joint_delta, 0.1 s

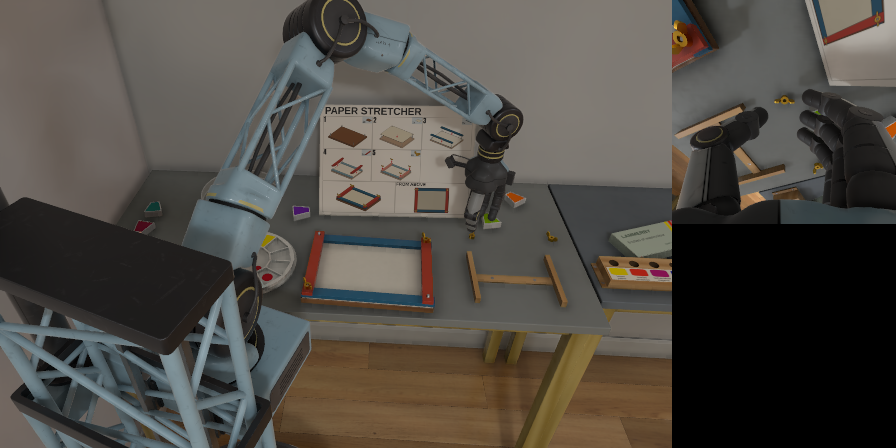R joints -1 50 -41 88 38 56 -44, 737 -316 73, 0 0 -100, 99 -13 0, 43, tips 0 -34 176, 30 32 178, 0 32 178, -30 32 178. Torso joints 448. Base. Camera -348 -398 864, 72 31 -62, 40 -92 0

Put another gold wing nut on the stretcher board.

R505511511501504486492501t500500500i500500500m500499500r500500500 B500500500
